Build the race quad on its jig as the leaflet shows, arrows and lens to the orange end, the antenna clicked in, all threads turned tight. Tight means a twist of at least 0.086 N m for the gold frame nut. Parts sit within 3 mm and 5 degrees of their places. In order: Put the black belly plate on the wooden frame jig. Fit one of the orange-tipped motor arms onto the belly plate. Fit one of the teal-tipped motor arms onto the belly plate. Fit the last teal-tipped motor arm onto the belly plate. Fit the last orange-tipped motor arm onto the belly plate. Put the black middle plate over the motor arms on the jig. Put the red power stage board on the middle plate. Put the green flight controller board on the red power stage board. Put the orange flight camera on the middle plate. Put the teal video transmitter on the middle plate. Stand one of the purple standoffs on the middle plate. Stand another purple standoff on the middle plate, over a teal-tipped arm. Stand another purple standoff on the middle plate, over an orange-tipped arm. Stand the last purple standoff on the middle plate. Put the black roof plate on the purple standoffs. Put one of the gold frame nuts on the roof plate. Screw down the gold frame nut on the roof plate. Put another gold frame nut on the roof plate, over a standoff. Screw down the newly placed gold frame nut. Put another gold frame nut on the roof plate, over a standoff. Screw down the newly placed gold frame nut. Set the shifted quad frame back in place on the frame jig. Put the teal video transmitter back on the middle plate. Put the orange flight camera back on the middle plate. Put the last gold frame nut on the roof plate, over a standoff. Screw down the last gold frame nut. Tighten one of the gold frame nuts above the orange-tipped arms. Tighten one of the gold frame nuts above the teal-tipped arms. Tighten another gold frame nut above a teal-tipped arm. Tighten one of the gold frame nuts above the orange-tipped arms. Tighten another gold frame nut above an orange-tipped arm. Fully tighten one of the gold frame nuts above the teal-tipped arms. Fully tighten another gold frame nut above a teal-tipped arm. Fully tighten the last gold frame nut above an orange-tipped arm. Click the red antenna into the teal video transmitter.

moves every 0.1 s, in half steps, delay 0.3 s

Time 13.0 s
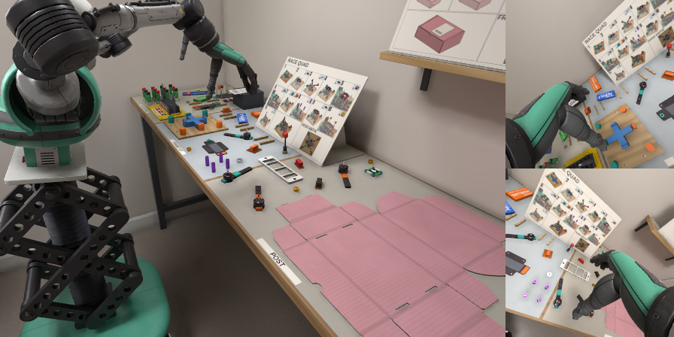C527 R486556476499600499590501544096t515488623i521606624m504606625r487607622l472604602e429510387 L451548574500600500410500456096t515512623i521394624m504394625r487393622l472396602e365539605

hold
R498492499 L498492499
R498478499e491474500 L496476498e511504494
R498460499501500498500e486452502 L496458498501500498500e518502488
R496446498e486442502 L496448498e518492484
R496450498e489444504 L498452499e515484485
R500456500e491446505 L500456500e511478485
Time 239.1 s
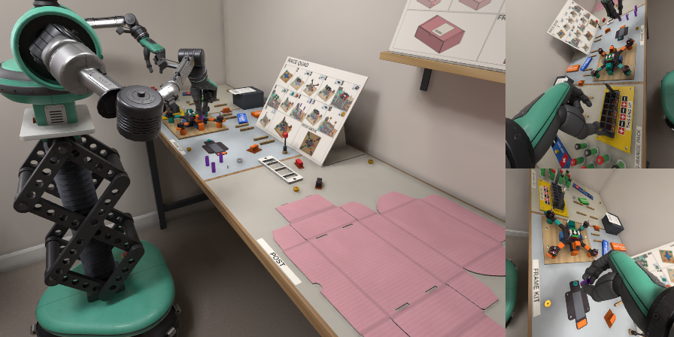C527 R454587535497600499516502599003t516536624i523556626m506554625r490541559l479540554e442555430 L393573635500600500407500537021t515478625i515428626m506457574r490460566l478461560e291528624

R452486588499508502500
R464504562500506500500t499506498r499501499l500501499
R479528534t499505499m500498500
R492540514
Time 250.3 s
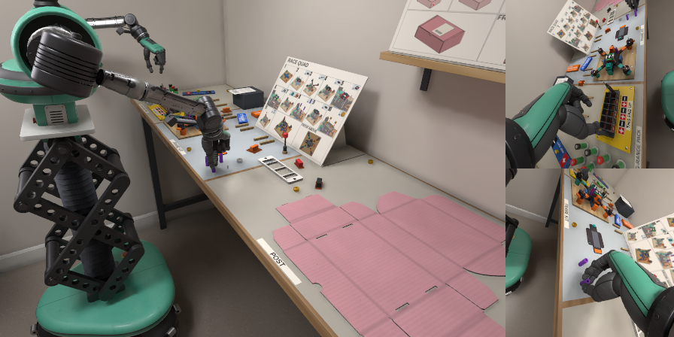C527 R469611480500600500500500600004t515536624i524555625m507555626r490540560l479540555e422523403 L393574635500600500407500537021t515478625i515428626m506457574r490460566l478461560e291528624

R484440542500504500500t500506498m500495498r500501498
R470452579499506502500t500505499i499497499m500496499
R459466610498508504500r499501501l500500501
R455472619498510504500t500506498
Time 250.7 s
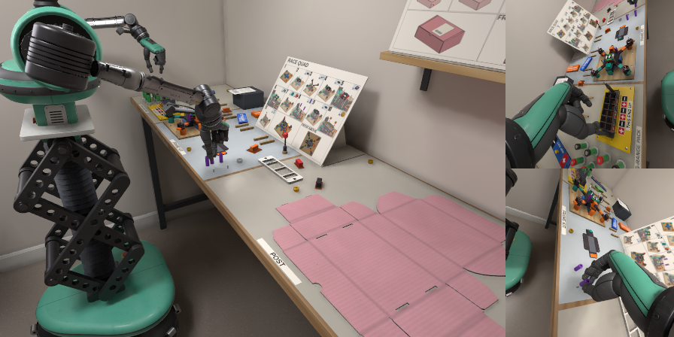C527 R469602482500600500501500600003t515537624i524555625m506554626r490541557l479541552e420520402 L392574635500600500407500537021t515478625i515428626m506457574r490460566l478461560e291528624

R455472621499510502500r500500501
R455472621499510502500
R454472623499510502500e562596579
R454472623499510502500
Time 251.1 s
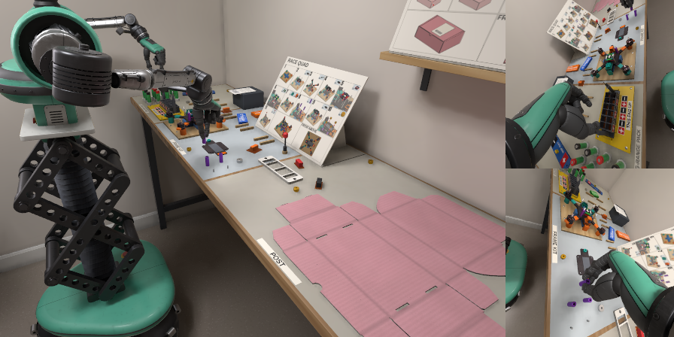C527 R460595505498600498507502600003t515536624i524555626m507554626r490542558l478541552e426529405 L392574635500600500407500537021t515478625i515428626m506457574r490460566l478461560e291528624

R452472622499510502500
R452474622498510504500
R452474622499510502500
R452472622499510502500
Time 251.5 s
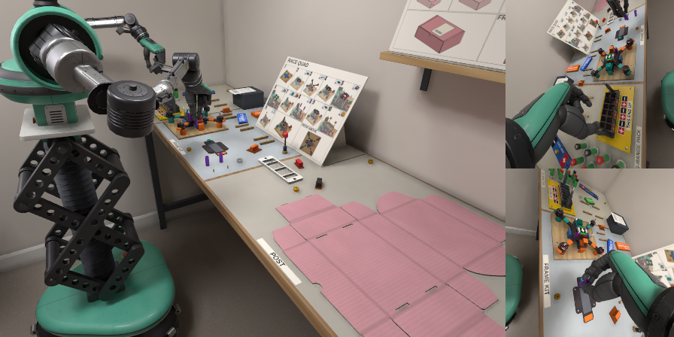C527 R450589531497600497514503599003t515536624i524555626m507554626r490542558l478541553e439549422 L393574635500600500407500537021t515478625i515428626m506457574r490460566l478461560e291528624

R453472620501510503500t500507498m499495497
R454472618501508503500t500508498i499496498r500500499
R457478609501508503500r500501499l500501499
R463486594499506502500r500501498
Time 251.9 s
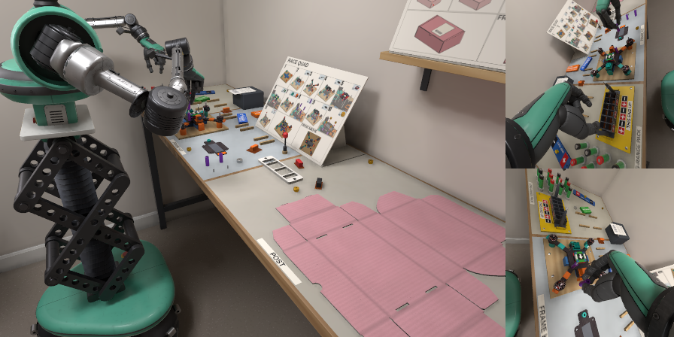C527 R440583557495600496521505598003t515536624i524555626m507554626r490542558l478541553e448560451 L393574635500600500407500537021t515478625i515428626m506457574r490460566l478461560e291528624

R473506567500504500500e493494567
R484530537
R494542515502502501500
R498536504t500507498m500496498
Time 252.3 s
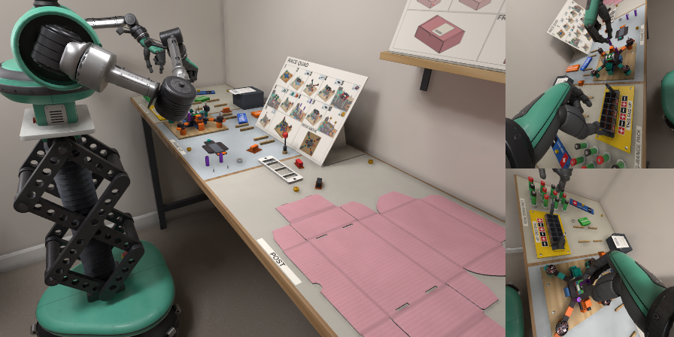C527 R431580579493600495526506596003t515536624i524555625m506553625r490543557l478542552e449560478 L392574635500600500407500537021t515478625i515428626m506457574r490460566l478461560e291528624

R500522500t500506498i500497499m500497498r500500501
Rl501499501
R500502500r500499501
Rm500497499r500499501
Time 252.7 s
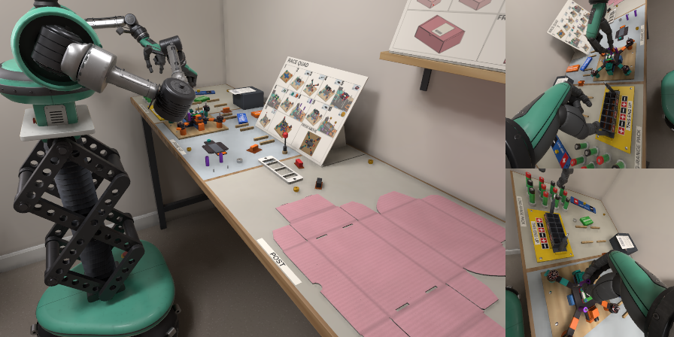C527 R430587582492600496527506596003t515536624i524555625m506553626r490543556l478542552e447562482 L393574635500600500407500537021t515478625i515428626m506457574r490460566l478461560e291528624

hold
R501504498501500498500
R503508499502500496500
R503512499
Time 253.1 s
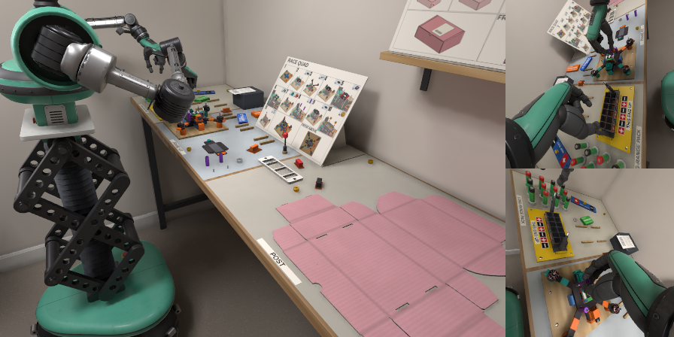C527 R430588582493600496527506596003t515537624i524555625m506554626r490542558l479541552e447563481 L392574635500600500407500537021t515478625i515428626m506457574r490460566l478461560e291528624

R500514500
R500512500
hold
hold
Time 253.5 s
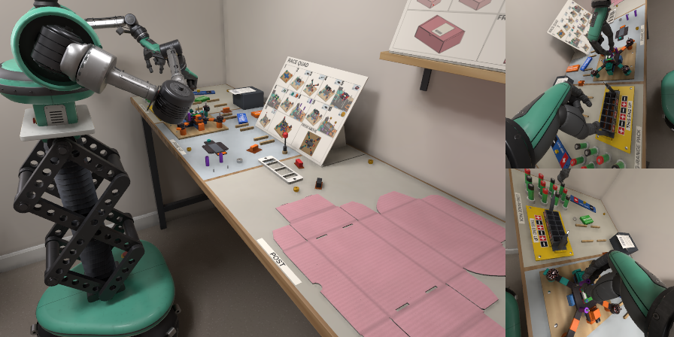C527 R430590582494600497527505596003t515537624i524555625m506554626r490542558l479541552e446563480 L392574635500600500407500537021t515478625i515428626m506457574r490460566l478461560e291528624

hold
R501504498503500495500
R499508497504500493500
R496512498503500495500
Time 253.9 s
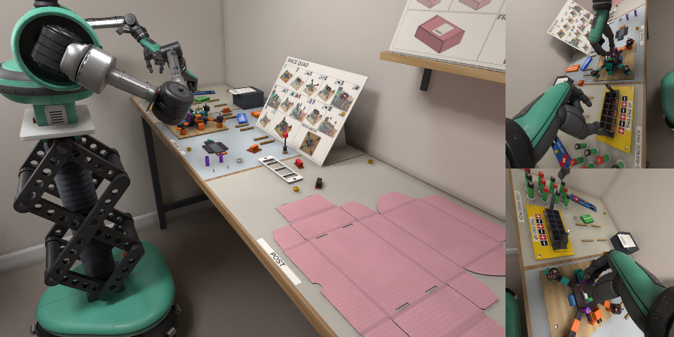C527 R430591582494600497527505596003t515537624i524555625m506554626r490542558l479541552e446564480 L392574635500600500407500537021t515478625i515428626m506457574r490460566l478461560e291528624

R498512499
R500508500
hold
R500500500
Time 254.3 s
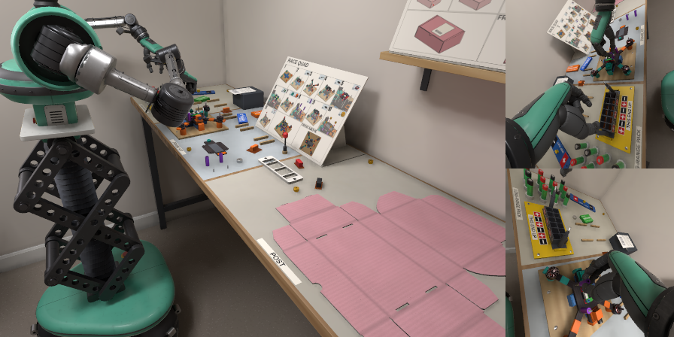C527 R430593582498600499527502596003t515537624i524555625m506554626r490542558l479541552e446565479 L392574635500600500407500537021t515478625i515428626m506457574r490460566l478461560e291528624

hold
R500500500
R500508500
R498516499
R498524499
R500528500501500498500
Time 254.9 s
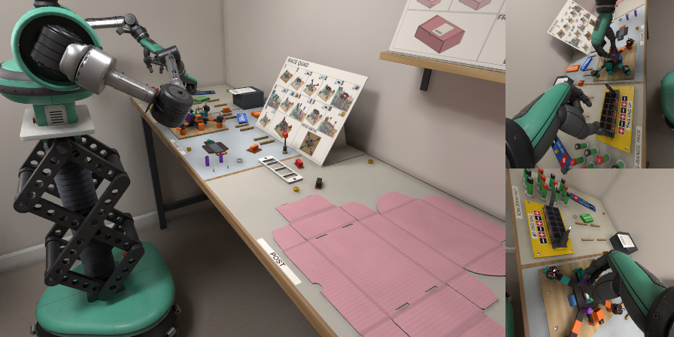C527 R430594582498600499527502596003t515537624i524555625m506554626r490542558l479541552e446565479 L392574635500600500407500537021t515478625i515428626m506457574r490460566l478461560e291528624

R500524500
R500516500
hold
R500502500
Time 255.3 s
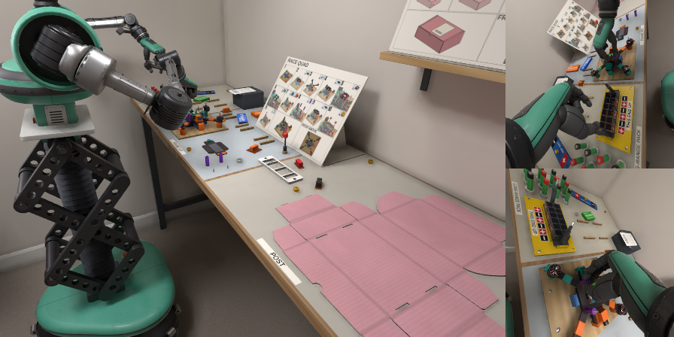C527 R430599582498600499528501596003t515537624i524555625m506554626r490542558l479541552e445567478 L392574635500600500407500537021t515478625i515428626m506457574r490460566l478461560e291528624

hold
hold
hold
hold
hold
